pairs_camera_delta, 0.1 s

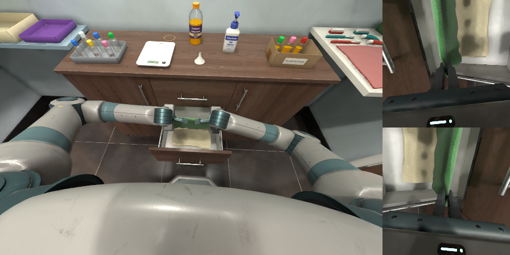R 120 -41 767, 3 -4 100, 5 -100 -4, 9. L -104 -53 774, 3 -3 100, -5 100 3, 8. Base. Head 4 60. Camera 1209, 0 -50 -87

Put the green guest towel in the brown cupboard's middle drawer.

R: position x=-1 y=-12 z=+20 rotation rx=+1.9 ry=+0.0 rz=+0.0 grip=-3 | L: position x=-1 y=-11 z=+19 rotation rx=+1.9 ry=+0.0 rz=+0.0 grip=-2 | base forward=+0 left=+0 turn_left=+0.0 | head pan=+0.0 tilt=-0.1
